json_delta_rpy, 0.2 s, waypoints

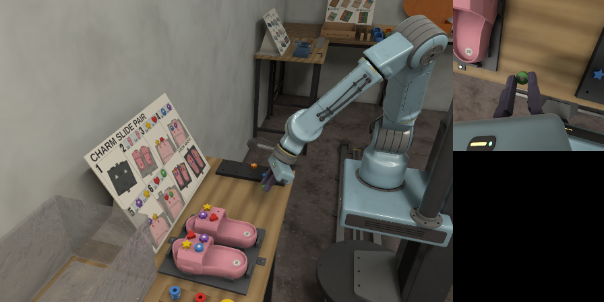R 411 337 95, 43 20 -88, 41 -91 0, 20. Base. Camera 272 1150 673, 26 -82 -50, -95 -30 0

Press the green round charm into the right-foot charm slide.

{"arm": {"position": {"x": 30.2, "y": 36.6, "z": 17.0}, "rotation": {"roll": 0.3, "pitch": -0.4, "yaw": 3.5}, "grip": 0.00}}
